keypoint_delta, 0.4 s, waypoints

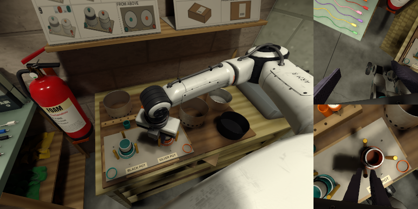R 11 478 260, 6 99 16, 93 0 -36, 21. L -446 166 13, 0 100 0, 63 0 78, 128. Base. Head -26 47. Camera 1324, 0 73 68, 100 0 0

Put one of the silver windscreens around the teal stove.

R529457524498499498499499501 L500500500 B500500500
